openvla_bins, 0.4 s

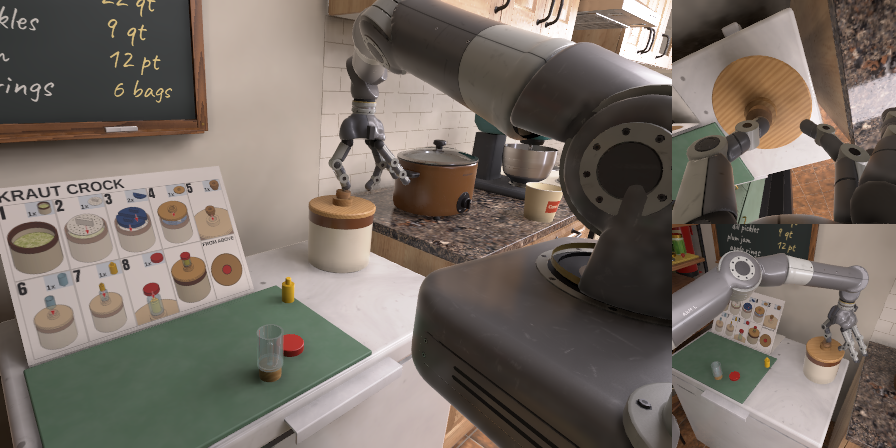R 56 -108 1068, -6 94 34, 95 -5 32, 41, tips 0 -32 174, 30 123 158, 0 32 178, -30 124 158. Camera 472, 5 -94 -34

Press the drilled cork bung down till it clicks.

128 133 130 128 128 128 77 128 127 128 128 128 128 128 128 128 128 128 128
